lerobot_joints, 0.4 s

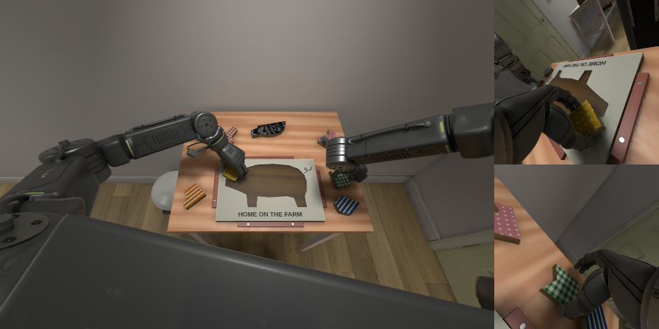R joints 96 26 -142 103 61 -73 156, 477 -241 44, 0 0 -100, 39 -92 0, 66, tips 13 0 104, 20 78 105, 5 78 105, -8 34 55, -18 33 51. L joints 44 44 -67 94 93 -65 -71, 419 126 34, 0 0 -100, 30 96 0, 50, tips 13 -6 105, 20 -68 105, 5 -68 106, -8 -34 55, -18 -33 50. Torso joints 757. Base. Head 12 60. Camera 119 14 631, 49 10 -87, 21 -98 0
{"right_j1.pos": 96.2, "right_j2.pos": 26.5, "right_j3.pos": -142.5, "right_j4.pos": 102.8, "right_j5.pos": 61.5, "right_j6.pos": -73.0, "right_j7.pos": 156.5, "right_grip.pos": 81, "right_thumb_x.pos": 12.6, "right_thumb_y.pos": 0.0, "right_thumb_z.pos": 104.2, "right_index_x.pos": 19.6, "right_index_y.pos": 78.3, "right_index_z.pos": 105.0, "right_middle_x.pos": 5.2, "right_middle_y.pos": 78.1, "right_middle_z.pos": 105.3, "right_ring_x.pos": -8.4, "right_ring_y.pos": 33.5, "right_ring_z.pos": 55.1, "right_little_x.pos": -17.8, "right_little_y.pos": 32.7, "right_little_z.pos": 50.6, "left_j1.pos": 43.7, "left_j2.pos": 44.1, "left_j3.pos": -67.3, "left_j4.pos": 94.5, "left_j5.pos": 92.7, "left_j6.pos": -65.5, "left_j7.pos": -71.4, "left_grip.pos": 61, "left_thumb_x.pos": 12.5, "left_thumb_y.pos": -5.9, "left_thumb_z.pos": 104.6, "left_index_x.pos": 19.6, "left_index_y.pos": -67.8, "left_index_z.pos": 105.2, "left_middle_x.pos": 5.5, "left_middle_y.pos": -68.2, "left_middle_z.pos": 105.5, "left_ring_x.pos": -8.1, "left_ring_y.pos": -34.0, "left_ring_z.pos": 55.0, "left_little_x.pos": -17.7, "left_little_y.pos": -32.7, "left_little_z.pos": 50.1, "t1.pos": 756.6, "forward.pos": 0.0, "left.pos": 0.0, "turn_left.pos": 0.0, "pan.pos": 12.0, "tilt.pos": 59.9}

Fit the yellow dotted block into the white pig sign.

{"right_j1.pos": 96.2, "right_j2.pos": 26.5, "right_j3.pos": -142.5, "right_j4.pos": 102.8, "right_j5.pos": 61.5, "right_j6.pos": -73.0, "right_j7.pos": 156.5, "right_grip.pos": 81, "right_thumb_x.pos": 12.7, "right_thumb_y.pos": -0.3, "right_thumb_z.pos": 104.2, "right_index_x.pos": 19.6, "right_index_y.pos": 78.4, "right_index_z.pos": 104.9, "right_middle_x.pos": 5.2, "right_middle_y.pos": 78.0, "right_middle_z.pos": 105.3, "right_ring_x.pos": -8.4, "right_ring_y.pos": 33.6, "right_ring_z.pos": 54.8, "right_little_x.pos": -17.8, "right_little_y.pos": 32.8, "right_little_z.pos": 50.9, "left_j1.pos": 44.3, "left_j2.pos": 44.6, "left_j3.pos": -67.0, "left_j4.pos": 95.7, "left_j5.pos": 93.0, "left_j6.pos": -66.1, "left_j7.pos": -70.4, "left_grip.pos": 40, "left_thumb_x.pos": 13.5, "left_thumb_y.pos": -22.9, "left_thumb_z.pos": 102.6, "left_index_x.pos": 18.8, "left_index_y.pos": -58.7, "left_index_z.pos": 104.3, "left_middle_x.pos": 5.5, "left_middle_y.pos": -60.2, "left_middle_z.pos": 103.3, "left_ring_x.pos": -8.0, "left_ring_y.pos": -34.0, "left_ring_z.pos": 50.9, "left_little_x.pos": -16.8, "left_little_y.pos": -32.7, "left_little_z.pos": 46.6, "t1.pos": 756.6, "forward.pos": 0.0, "left.pos": -0.2, "turn_left.pos": 0.0, "pan.pos": 12.1, "tilt.pos": 59.9}
